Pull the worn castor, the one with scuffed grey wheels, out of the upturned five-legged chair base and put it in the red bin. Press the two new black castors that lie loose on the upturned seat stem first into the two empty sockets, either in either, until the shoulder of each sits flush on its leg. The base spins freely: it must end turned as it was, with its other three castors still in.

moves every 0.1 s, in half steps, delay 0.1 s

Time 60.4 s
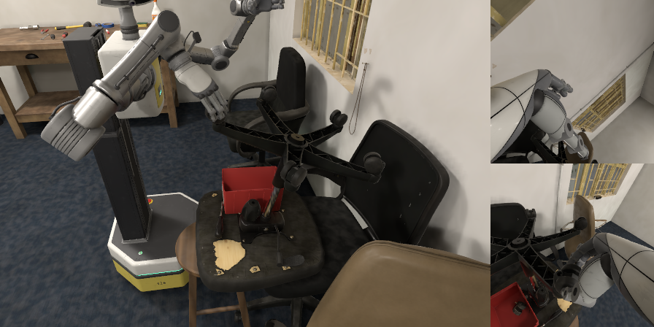C536 R481602460525594524559505419041t514522633i526580635m507580635r489580631e404592408 L522552592500498400402521499103t509510633i525388635m507387635r489387631e466631678

R502490500t504539487
Rt504540486
Rt504540486
Rt504540486
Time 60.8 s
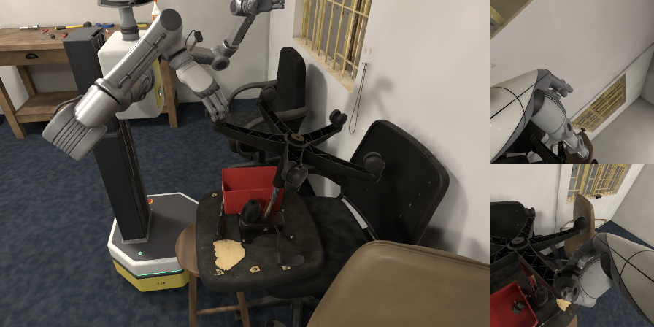C536 R482601459523594524559506419042t514521634i525579635m507580635r488580632e405591408 L523552591500498400402521500103t509510633i525388635m507387635r489387631e466631678

Rt504540486
Rt504540486
Rt504540486
R498494502t502527493i499485497m500492498r500496499
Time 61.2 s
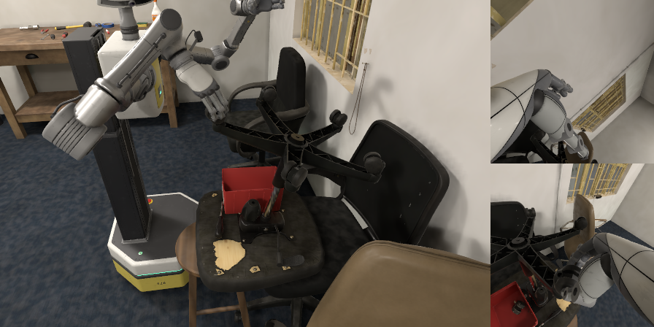C536 R482601459523594524559506419042t514521634i525579635m507579635r488580632e405590408 L522552591500498400402521499103t509510633i525388635m507387635r489387631e466631678

R498496502t500507499i500497499m500498499r500499500
R498498502t500499500i500501500m500501500r500501500
R498500502
Ri500501500m500501500r500501500
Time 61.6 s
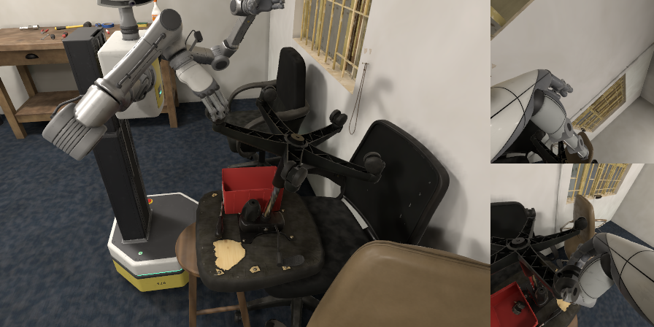C536 R482601459524594524559506419045t513519634i525580635m507580635r488580632e405591408 L523552591500498400402521499103t509510633i525388635m507387635r489387631e466631678

Rt500500499i500501500m500501500r500501500
Rt500497500i500504500m500504500r500504500
Rt499493500i500507500m500507500r500507500
Rt499495500i500506500m500505500r500505500
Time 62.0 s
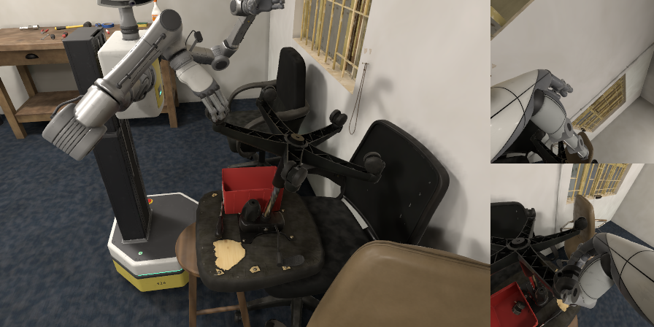C536 R482602459524594524559506419048t513518633i525582635m507582635r488582632e405591408 L523552591500498400402521499103t509510633i525388635m507387635r489387631e466631678

Rt500498500i500502500m500502500
R496498502t500501500
hold
hold
hold
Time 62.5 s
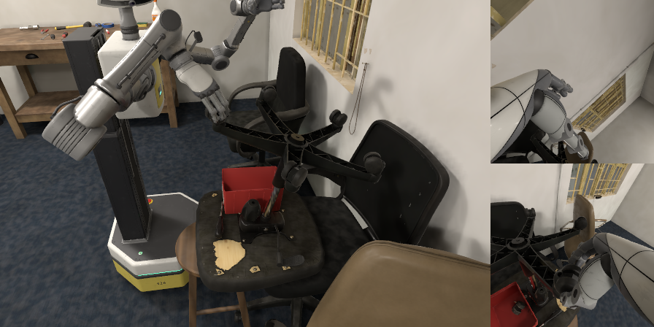C536 R482602459524594524559506419057t513514634i525587635m507587635r488587632e405591408 L523552591500498400402521500103t509510633i525388635m507387635r489387631e466631678

Rt500501500
hold
R498488500t500498500i500503500m500503500r500503500
R498464498t499494500i500506500m500506500r500507500
R498444498t499491500i500509500m500509500r500509500
R496438502i500506500
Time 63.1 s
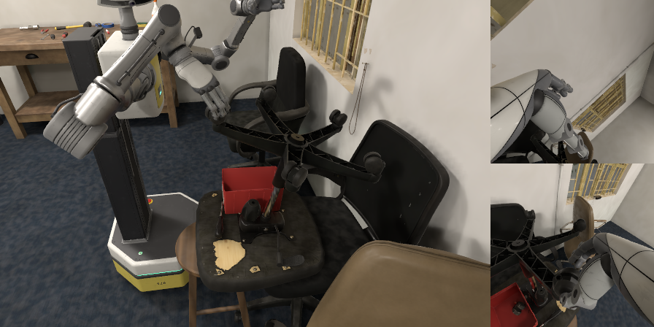C536 R482597459524594524559506419064t512511634i525591635m507591635r488592632e406590408 L523552591500498400402521499103t509510633i525388635m507387635r489387631e466631678

R491440511
R481442526
R470446539e523448512
R463450549e513438515
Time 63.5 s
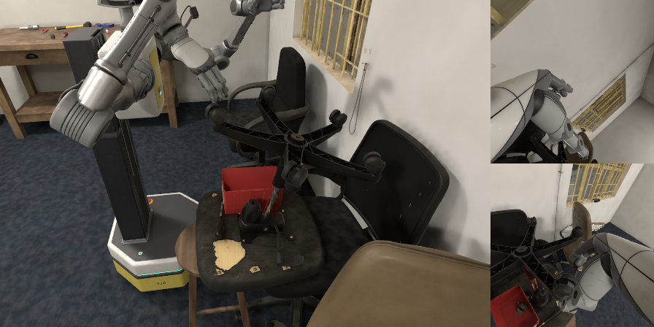C536 R480585462524594524559506419074t511506634i525596635m507596635r488597632e411583409 L523552591500498400402521499103t509510633i525388635m507387635r489387631e466631678

R465460545e507444515
R479476528e499464508
R493492509e500486504
hold
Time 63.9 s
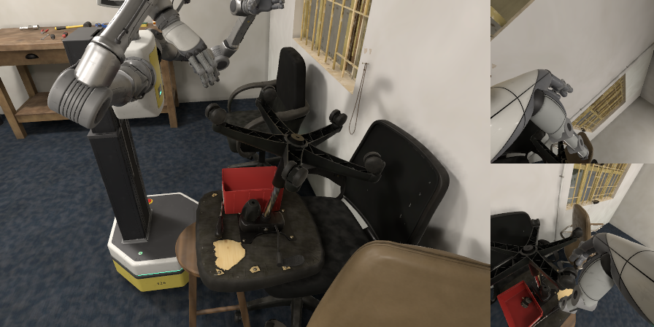C536 R474578469524594524559505419074t511506634i525596635m507596635r488597632e412573412 L522552591500498400402521499103t509510633i525388635m507387635r489387631e466631678

hold
hold
hold
hold
